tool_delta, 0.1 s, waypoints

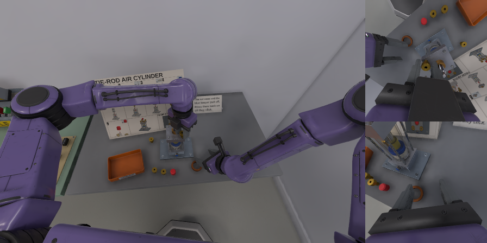R 97 626 300, -39 73 56, 82 0 57, 65. L -1 502 343, 0 100 0, -78 0 63, 30. Base. Head 6 51. Camera 681, 0 78 62, 100 0 0

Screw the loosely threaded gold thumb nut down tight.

R500500500501500500500 L500500500500500405500 B500500500 E499499
